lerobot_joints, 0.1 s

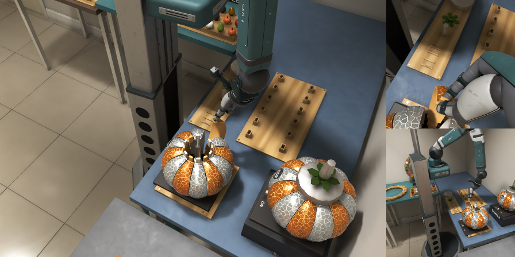R joints 45 49 122 29 -113, 242 -235 190, -43 -35 -83, 18 87 -46, 0, tips 16 40 124, 16 56 126, 7 45 63. Torso joints 935. Base. Camera 419 -863 978, -23 56 -79, 92 38 0
{"j1.pos": 45.1, "j2.pos": 49.2, "j3.pos": 121.6, "j4.pos": 29.0, "j5.pos": -112.5, "grip.pos": 0, "thumb_x.pos": 15.8, "thumb_y.pos": 39.7, "thumb_z.pos": 124.0, "index_x.pos": 16.4, "index_y.pos": 55.7, "index_z.pos": 125.7, "middle_x.pos": 6.7, "middle_y.pos": 44.6, "middle_z.pos": 63.1, "t1.pos": 935.5, "forward.pos": 0.0, "left.pos": 0.0, "turn_left.pos": 0.0}

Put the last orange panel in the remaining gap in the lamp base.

{"j1.pos": 45.9, "j2.pos": 49.5, "j3.pos": 121.0, "j4.pos": 29.5, "j5.pos": -113.7, "grip.pos": 0, "thumb_x.pos": 16.4, "thumb_y.pos": 48.6, "thumb_z.pos": 121.1, "index_x.pos": 18.2, "index_y.pos": 44.2, "index_z.pos": 121.6, "middle_x.pos": 6.7, "middle_y.pos": 44.6, "middle_z.pos": 63.1, "t1.pos": 935.5, "forward.pos": 0.0, "left.pos": 0.0, "turn_left.pos": 0.0}
